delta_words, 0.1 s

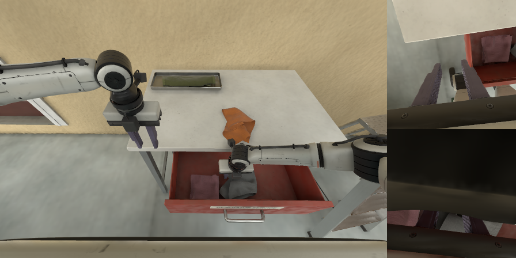R 178 703 264, 7 99 10, 100 -7 -2, 36. L -151 416 265, 0 100 0, 100 0 -1, 41. Base. Head 0 52. Camera 1329, 0 79 62, 100 0 0

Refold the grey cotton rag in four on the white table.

R right 1 down 3 cw 1 tipright 2 close 5 L right 0 B500500500 E500501
